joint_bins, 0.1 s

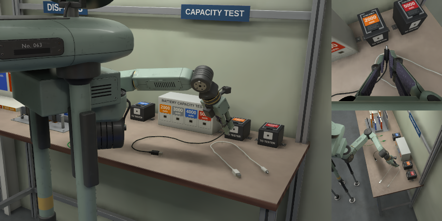R joints -65 97 78 124 110 79 -60, 761 26 931, 59 3 -81, 0 -100 -4, 11. Torso joints 618. Base. Camera -248 -858 1375, 60 75 -28, 78 -63 2

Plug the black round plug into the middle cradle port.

133 129 127 116 116 134 128 0 128 128 128 128
